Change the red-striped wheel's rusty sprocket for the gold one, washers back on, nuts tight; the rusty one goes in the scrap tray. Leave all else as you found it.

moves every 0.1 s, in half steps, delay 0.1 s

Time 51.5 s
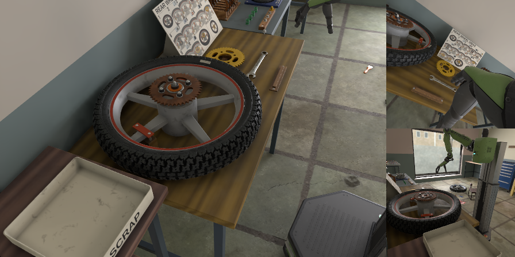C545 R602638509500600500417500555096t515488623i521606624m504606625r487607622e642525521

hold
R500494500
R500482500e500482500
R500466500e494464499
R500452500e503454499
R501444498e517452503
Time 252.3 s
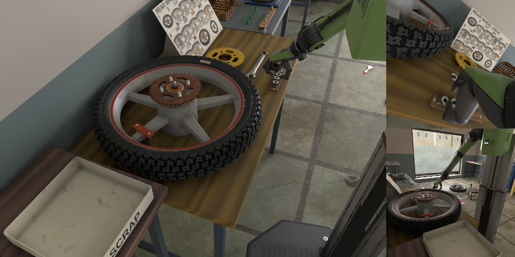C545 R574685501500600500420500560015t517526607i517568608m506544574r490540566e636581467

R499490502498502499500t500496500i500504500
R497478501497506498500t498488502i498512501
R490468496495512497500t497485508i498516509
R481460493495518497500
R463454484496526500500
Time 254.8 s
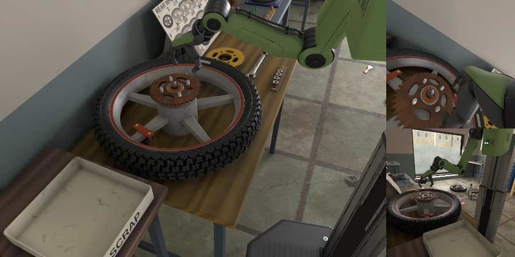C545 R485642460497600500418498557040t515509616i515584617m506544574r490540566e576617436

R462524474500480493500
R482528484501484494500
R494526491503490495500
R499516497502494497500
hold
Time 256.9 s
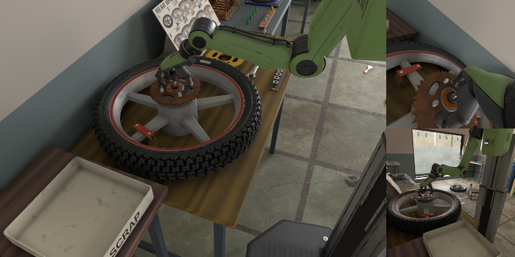C545 R479655453503600501409502542043t515509616i514591617m506544574r490540566e571618429

R493504503501500503500i501490500
R493502503i501489499
Ri501490499
Rt500502500i501490499
hold
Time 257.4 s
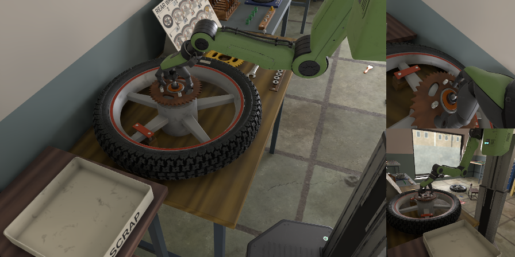C545 R478655454500600502410499543044t515507616i515587617m506544574r490540566e572618429

R500504500t500506500
Rt500513499i501486499m500500498r500501498
Rt501522496i502478496m500500497r500500497
Rt503530493i504468492m500500497r500500497
Rt503533491i504464490m500500497r500500497
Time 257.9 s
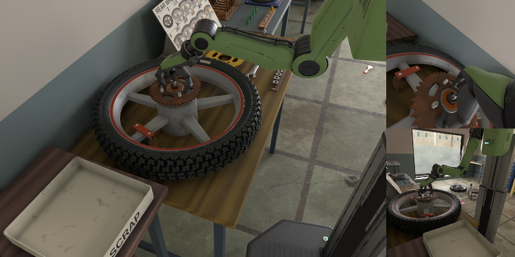C545 R478655453500600502410500543043t515509617i515588618m506544572r490540563e572618429

Rt504536489i505461487m500500497r500500497
Rm500500497
Ri505460487m500500497r500501497
Rm500500497
hold
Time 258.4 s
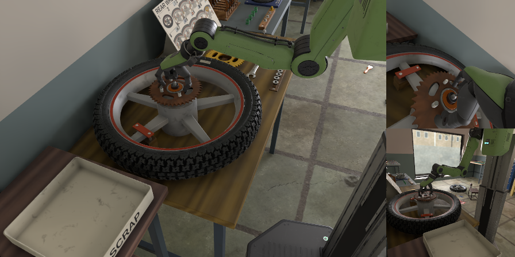C545 R479655453501600501409501543041t515511618i514589618m506544567r490541559e571618429

R500508504m500500497r500501498
hold
Rt504534488i504479494m500501498r500501498
Rt502504489i500509493m500500507r500499506
Rt503503488i500510492
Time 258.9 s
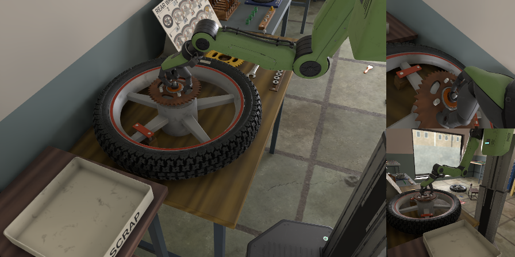C545 R479655453501600502410500543027t515514617i517568613m506545564r490542557e572618428

R496502502500500500500i499511491
Rt501504493i499506496r500499505
Rt499502497i499500501m500500504
Rt499500500i500497504
hold
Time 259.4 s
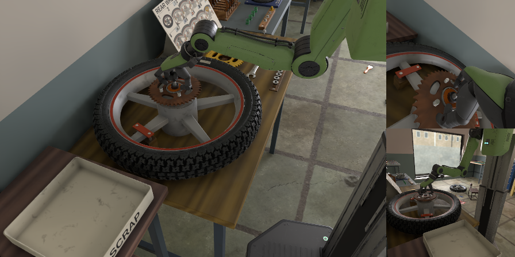C545 R479656453501600501410500543027t517519606i516578606m507544573r490540566e572618428

Rt499499501
R500500500
hold
Rt499496502i499504502
R499500502502500501500t499491510i498512514
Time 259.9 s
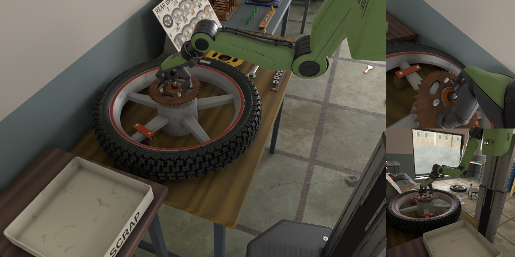C545 R479656453501600501410500543028t516518607i516577608m507544574r490540566e572618429

R498500503501500503500t500485516i499518517m500499500
R498496503t499484514i500512512
R502500501t500488508i501511506
R496490502t501495502i501507501
R496480500t501498501i501508500
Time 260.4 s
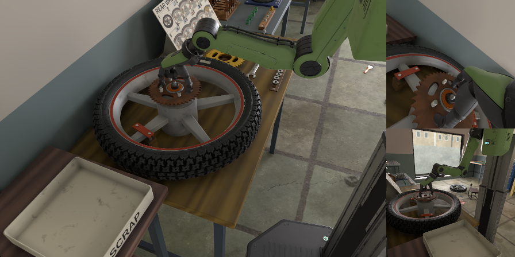C545 R479654453499600502410498543054t515499624i515593626m507543574r490540566e572618429

R498472496501500498500t500499500i500503500
R499468494i499499500
R500468496
R499472497
R498484499
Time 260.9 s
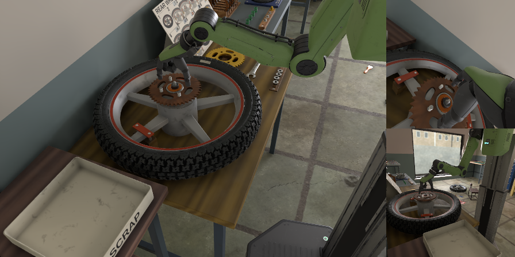C545 R478646453500600502410499543057t515498624i515596626m507543574r490540566e571618429

hold
R501500498
hold
R501500498
hold
hold
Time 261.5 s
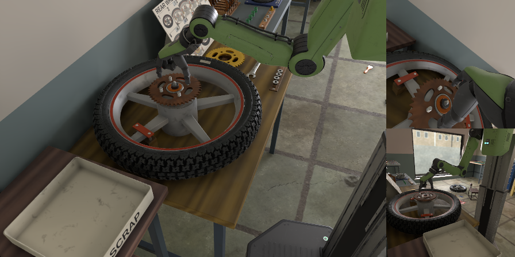C545 R478645453500600502410499543057t515498624i515596626m507543574r490540566e570617429

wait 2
R498492499499500497500t500506499i500493499
R498484499t500510494i500490493
R497486501501500498500t500509492i501490491
R496494502501500498500t500512499i501491502m500500499r500500499
R494504506499500497500t500500499i500501501m500501500r500501500
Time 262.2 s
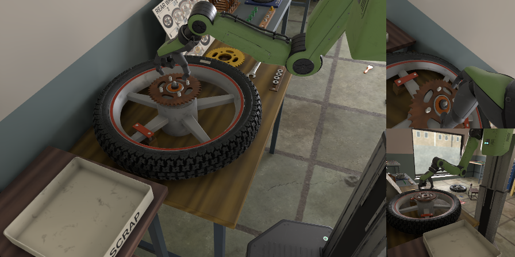C545 R478643453501600502409500542041t515508619i515585619m507543574r490540566e569617430

R493512507499500497500t500499498i500500497r500501500
R493520507499500497500t498497496m500500501r500500501
R493522507499500497500t500499497
R495524504r500499500
R498524503t501500499
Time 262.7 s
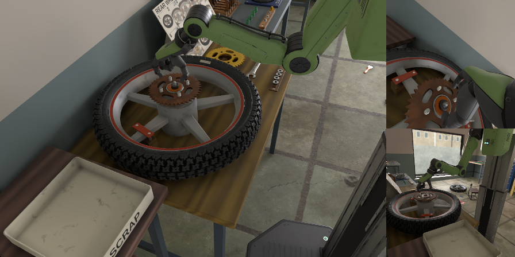C545 R476648455504600502410503543040t515509617i515584617m507543575r490540567e566616430

R500516500
R500506500501500498500
hold
R500498500500500500500
R500500500
R500508500
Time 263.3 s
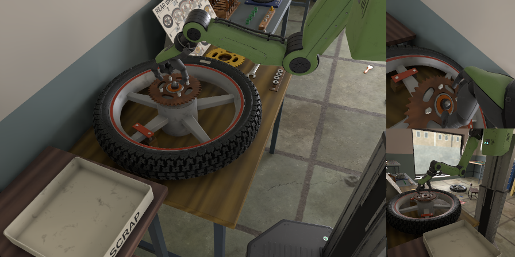C545 R476650455505600502410504542040t515509616i515584617m507543575r490540566e566616430

R500516500
R500518500499500497500
R500518500
R498518499
R500518500
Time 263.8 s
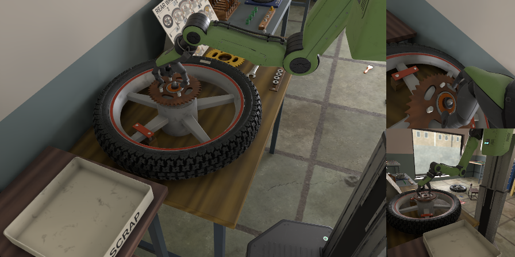C545 R476653455506600501410505542040t515509616i515584617m507543575r490540566e566616430

R507512497500500500500
R513504494
R520504491
R520504491
R515506495501500506500
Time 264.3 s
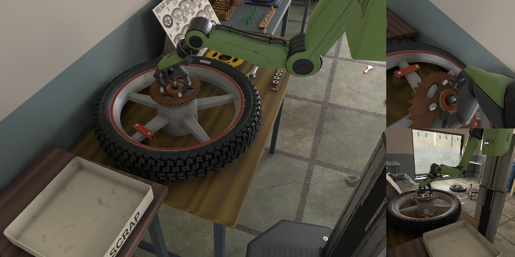C545 R478655454505600501409504542041t515509616i515587617m507543575r490540566e569617429

R511508497501500510500
R502508501500500507500i500494500
R494508506501500503500i500492500
R492510505i500492499
hold
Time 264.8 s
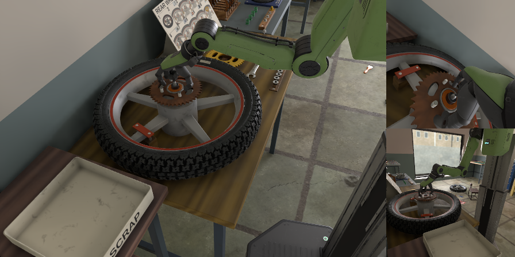C545 R478655454500600502409499542042t515509616i515587617m507543575r490540566e572618429

hold
R501510503t501500501i500502500
R497502501500500500500i500503501
hold
R499502502
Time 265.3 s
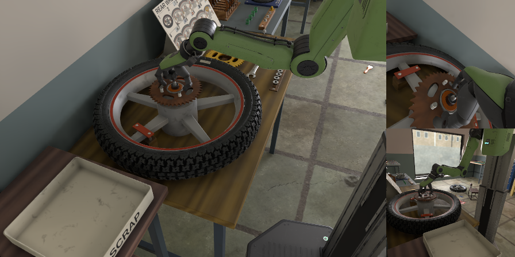C545 R478655454501600502409500542041t514508616i515584617m507543575r490540566e571618429

Ri500501500
hold
Rt501501500
hold
R500500500
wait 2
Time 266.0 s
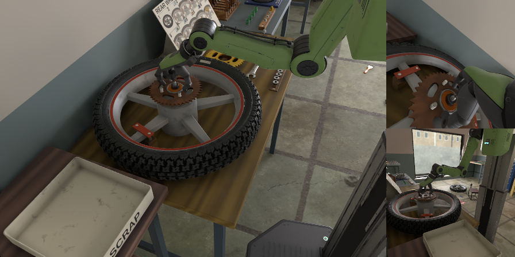C545 R478655454501600502409500542040t515509616i515585617m507543575r490540566e571618429

hold
R501506503t501497505i500505507
R501508503t496489508i500511508
R503506502t500489508
R506506501t501491505i500505502
R506500501t502490500
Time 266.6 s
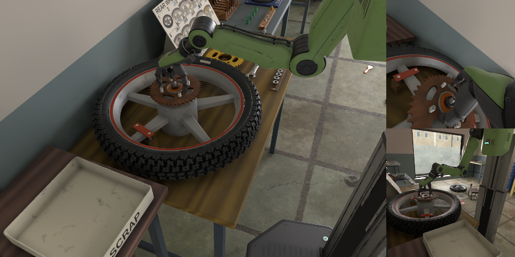C545 R477653454501600502409500542050t515504625i515596625m507543575r490540566e570617429

R500480500t504495499
R499468497t500498499
R501468494t498499500
R499468494
R499472494t498501500
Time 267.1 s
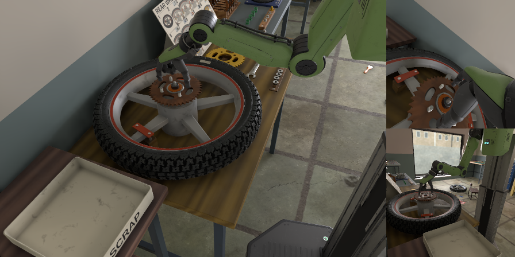C545 R478648453501600502409499542058t516497625i515596626m507543575r490540566e570617429

R499484497
hold
hold
R500490500501500498500t500504500i500496500
R500482500t500508497i500490493
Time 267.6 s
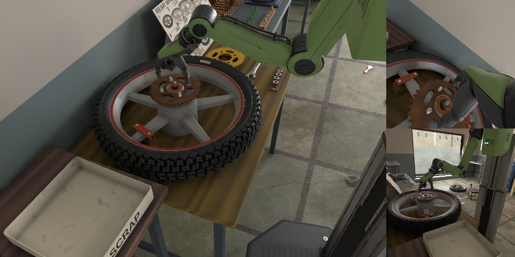C545 R478645453501600502409500542057t515498624i515596626m507543575r490540566e569617429

R499486502499500497500t500510492i500489492
R496496502t501513499i501490501m500500499r500500499
R494506506499500497500t500499500i500501500m499500500r500501500
R493514507499500497500t500500496i500500497
R495518509499500497500t500510496i501490497m500500499r500500499
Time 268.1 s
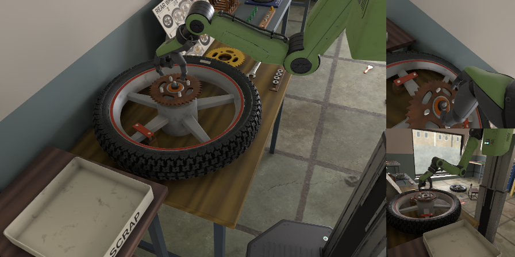C545 R477643453503600502409502542040t515509622i515584622m506543574r490540566e567616430

R495522509t502526494i503476496m501500497r500500497
R497524505501500498500t500501499i500500499m501500500r500499500
R498524503t500504499i500496498m500500499r500500499
R500516500t500493493i499507491m500500502r500500502
R500506500500500500500t499492495i499508496
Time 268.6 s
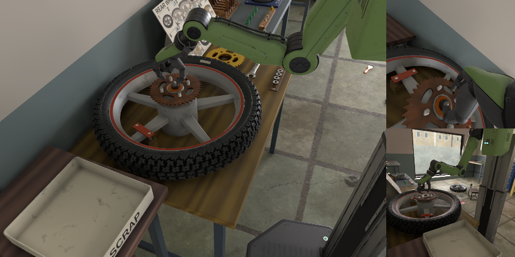C545 R476650455505600502409503542021t516522616i516572616m506543573r490540565e567616430

Rt499487500i499512501
Rt500490504
Rt501495503
R499504497t499499501i500501501
R499512497498500499500t499500500
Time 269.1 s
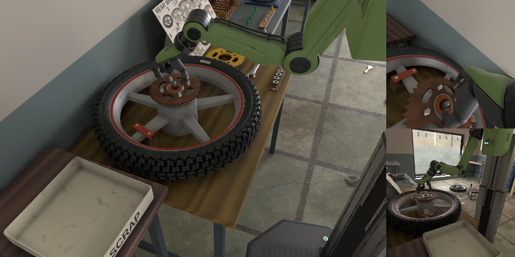C545 R476650455505600502409503542040t516509617i515584617m507543574r490540566e567616430

R501520498
R501522498498500499500
R501522498498500499500
R499520497498500499500
R505516496498500499500
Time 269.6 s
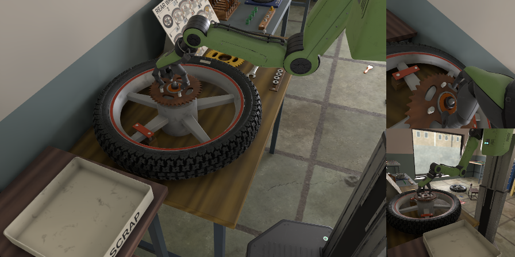C545 R476655454506600501410505542040t515509617i515585617m507543574r490540566e567616430

R511508493
R519506493
R521506492t502498500
R519508493501500503500
R515510495502500508500i501494500
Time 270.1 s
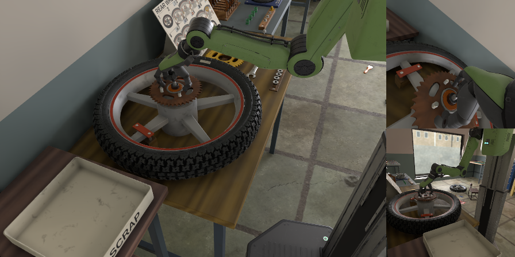C545 R478655453505600501409504542042t515509616i514590617m507543574r490540566e569617429

R507510500502500508500i501492500
R498508503i501490500
R493508503t499500500i500489500
R495508504i501489499
Rt499502500i501490499
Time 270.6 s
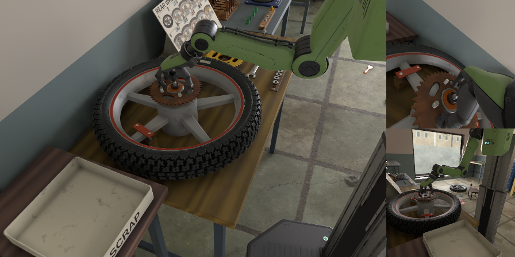C545 R478655453500600502409500542044t515507616i514587617m507543574r490540566e571618428

Rt499503500i501490499
Ri501490499
Rt501515498i502483498m500500499r500500499
Rt502528495i503472494m500500497r500500497
Rt503538489i505462488
Rt503537489m500500497r500500497
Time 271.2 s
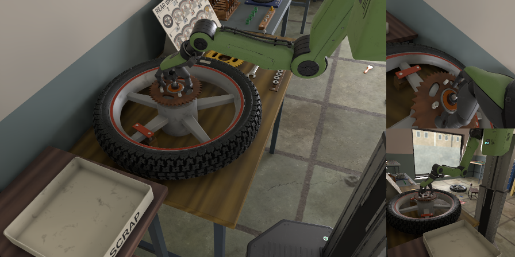C545 R478655453501600501409500542043t515508617i515588618m507543572r490540564e571618428

R501510503501500503500m500500497r500500497
Rm500500497
Rm500500497r500500497
hold
Rm500500497r500501497
hold
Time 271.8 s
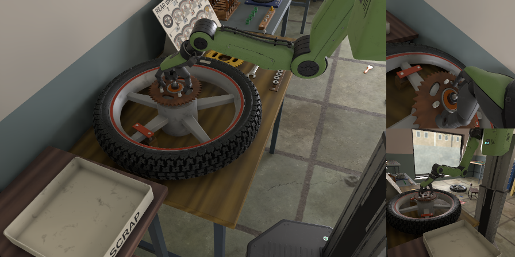C545 R478655453502600501409501542041t515510618i514590618m507543568r490540559e571618428

Rm500500497r500501498
hold
hold
R499508506t503533488m500501498r500501499
R500504507
R499500506
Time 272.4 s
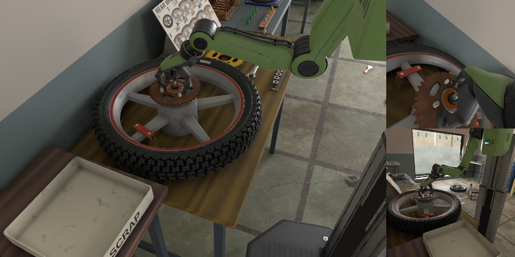C545 R478655452502600501409501542041t515511618i514590618m507544564r490542557e571618428

R500496504
R500492504
R500490504
R500486504
R500482504
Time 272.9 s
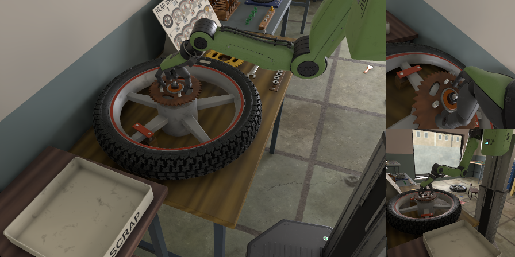C545 R479655453502600501409501542042t516511618i514590618m507544563r490543556e571618428

R500482504
R499482502
R499484502
R499484502
R500480500500500500500
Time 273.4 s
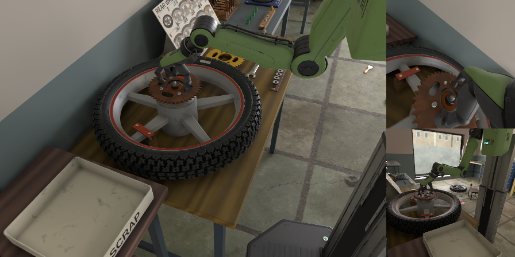C545 R478652453500600502409500542041t517511618i514589618m507544562r490543556e572618429

R500480500
R500482500
R500484500
R502486501500500500500t499534487i506459487m500501500r500501500
R503488499
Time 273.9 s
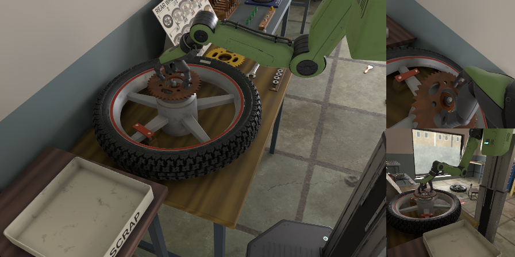C545 R478649453500600502409500542041t518511618i514590618m507544562r490543556e571618429

R502490497
R500494493499500502500
R500496493
R501496491
R499496490499500502500
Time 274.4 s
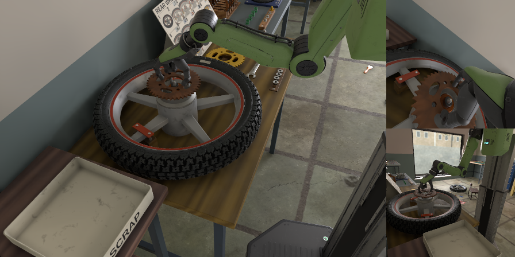C545 R478648452500600502409499542042t517511618i515590618m507545562r490543556e571618429

R498496492
R500500496
R501504498500500500500
R501506498
R501506498
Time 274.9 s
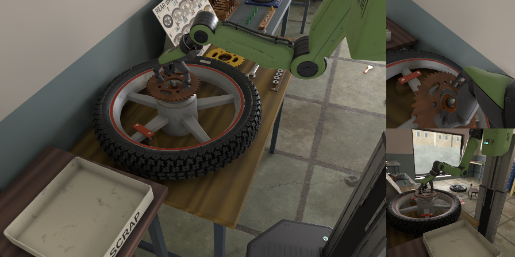C545 R478649451500600500409499542042t516511618i515590618m507545562r490543556e571618428

hold
Rt499532487
hold
hold
R500496500500500500500
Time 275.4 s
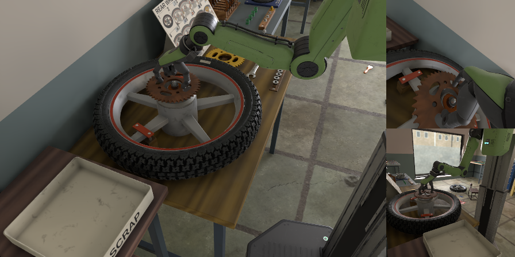C545 R478650450500600500409500542041t516512618i515591618m507545562r490543556e570618427

hold
hold
hold
hold
R501494498500500500500
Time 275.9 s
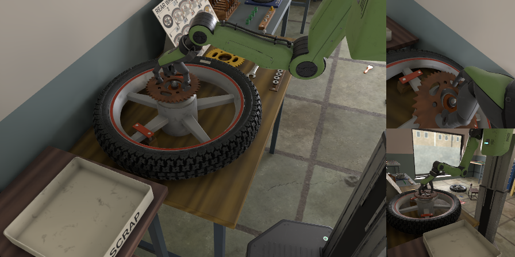C545 R478650450501600500409501542041t515512618i515591618m507545562r490543556e570618427

hold
hold
hold
hold
R502498501501500503500t499528491i504463491
R502506504t499512497i501483499
